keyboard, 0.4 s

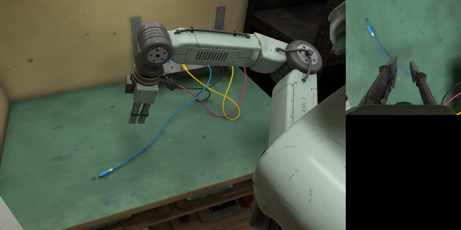R -102 483 599, -26 94 22, -17 -27 95, 29. Base. Camera 628, 0 63 77, 100 0 0

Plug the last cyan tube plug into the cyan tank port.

> a60 f32 s70 k11 q19 l8
